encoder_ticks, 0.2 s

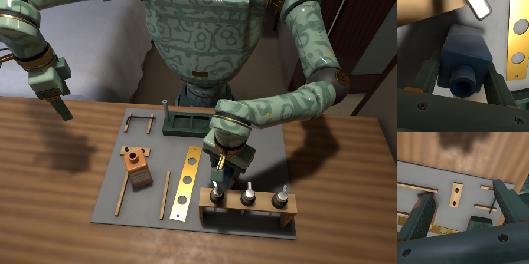R joints 105 53 -78 102 144 -131 -21, 498 -275 234, 1 0 -100, -87 -50 -1, 76. L joints 79 24 -65 87 117 -132 -101, 548 130 103, 0 0 -100, -41 -91 0, 52. Torso joints 267. Base. Camera 853 119 695, -57 -11 -82, -17 99 -1
3242,2646,1160,3211,3682,555,1806,76,2952,2324,1313,3034,3385,547,904,52,267,0,0,2048

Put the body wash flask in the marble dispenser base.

3242,2647,1160,3212,3682,555,1807,76,3004,2329,1297,3035,3451,526,933,41,267,0,0,2048
